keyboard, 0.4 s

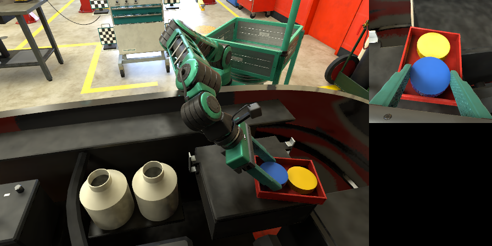R 225 484 347, 71 70 -9, -13 1 -99, 73. Camera 1469, -1 66 75, 100 2 0

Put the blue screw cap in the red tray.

> f9 w1 x14
